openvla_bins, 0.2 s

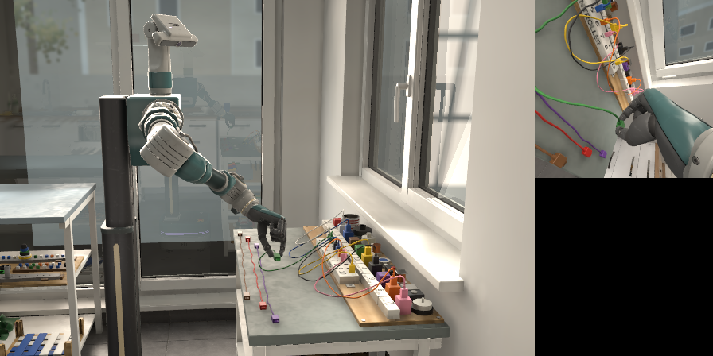R 24 206 1528, 13 91 -39, 98 -7 17, 4, tips 13 33 125, 16 59 126, 7 45 63, -10 42 56, -21 41 51. Base. Camera 1434, 1 -98 -20

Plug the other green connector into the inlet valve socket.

135 112 160 155 130 132 0 128 128 128 128 128 128 128 128 128 128 128 128 128 128 128 128 128 128
